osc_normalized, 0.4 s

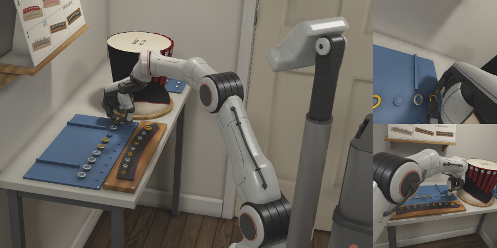R 757 -386 9, 0 0 -100, 96 -27 0, 6, tips 25 46 154, 26 84 157, 9 62 98, -14 57 88, -30 57 79. Base. Camera -259 1199 955, 38 -81 -45, -89 -45 6

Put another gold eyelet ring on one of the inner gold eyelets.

[-0.267, 0.191, 0.078, 0.000, 0.000, 0.000, 1.00, -0.002, 0.012, -0.004, 0.003, -0.016, -0.009, 0.000, 0.000, -0.034, 0.004, 0.009, -0.031, -0.006, 0.009, -0.023, 0.000, 0.000, 0.000]
